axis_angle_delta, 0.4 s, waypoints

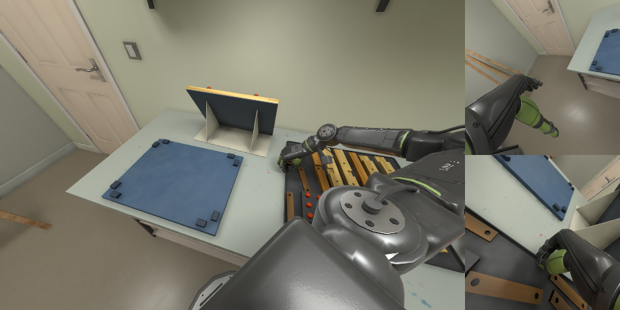R 280 -509 18, -1 -1 -100, 77 64 -1, 0, tips 15 40 124, 21 52 125, 4 52 125, -12 52 122, -27 50 109. L 405 381 421, 0 0 -100, -100 0 0, 96, tips 15 12 123, 21 -106 124, 4 -106 125, -13 -107 122, -28 -104 102. Base. Head -38 45. Camera 83 -52 549, 55 -44 -71, -62 -78 0

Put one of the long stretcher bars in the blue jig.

right position: 0.7 1.3 0.0; rotation: 0.04 -0.02 1.00 1.5; thumb: 0.3 2.7 -1.3; index: -0.1 -1.2 -0.5; middle: 0.1 -0.7 -0.4; ring: 0.0 -0.3 -0.1; little: 0.0 0.0 0.0
left position: 0.0 0.0 0.0; rotation: -0.55 0.83 -0.10 0.1
base: 0.0 0.0 0.0
